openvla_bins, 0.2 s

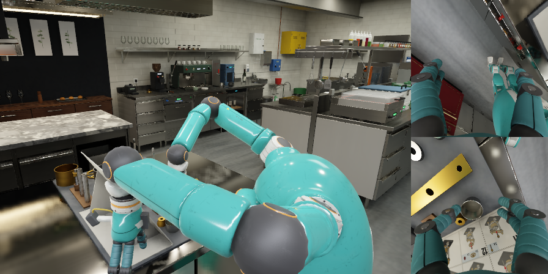R -96 285 1002, 0 96 29, 18 28 -94, 67, tips 0 -43 145, 12 41 146, -12 41 146. L -156 276 579, -1 95 30, 9 -30 95, 126, tips 0 75 145, 12 -74 147, -12 -74 147. Base. Camera 658, 0 -95 -30

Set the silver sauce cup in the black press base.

122 121 130 128 128 128 137 128 128 128 128 128 128 128 128 128 128 128 128 128 128 128 255 128 128 128 128 128 128 128 128 128 128 128 128
